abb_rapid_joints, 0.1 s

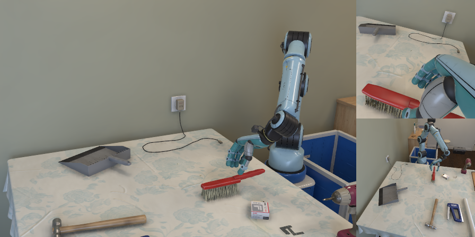R joints -47 -8 33 102 -43 75 165, 687 228 109, 42 0 -91, 0 -100 0, 56, tips 18 19 148, 25 92 149, 5 93 149, -15 93 145, -33 95 130. Camera 1496 1452 815, -39 -86 -33, -91 41 1
MoveAbsJ [-47.2,-8.3,33.1,102.0,-42.7,74.8,165.5], vmax, fine, tool0;
g_MoveTo 55.7;
Set_thumb [18.0,18.9,148.2];
Set_index [24.8,92.1,149.4];
Set_middle [4.8,92.7,149.2];
Set_ring [-14.8,92.6,144.8];
Set_little [-33.0,95.0,129.9];

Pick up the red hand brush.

MoveAbsJ [-47.2,-7.3,34.6,102.2,-43.2,72.8,167.3], vmax, fine, tool0;
g_MoveTo 51.1;
Set_thumb [18.0,20.9,148.2];
Set_index [24.8,89.2,149.5];
Set_middle [4.8,92.2,149.2];
Set_ring [-14.8,91.6,144.8];
Set_little [-33.0,94.0,129.9];
